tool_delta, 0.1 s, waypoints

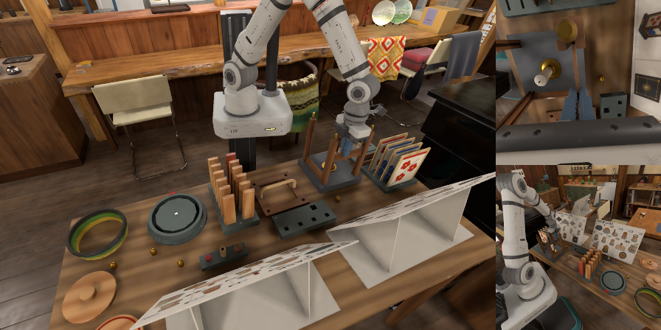R 319 528 648, 1 100 -2, 32 -2 -95, 3. Base. Camera 693, -1 67 74, 100 2 0

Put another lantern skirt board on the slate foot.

R500497551488500500502 B500500500
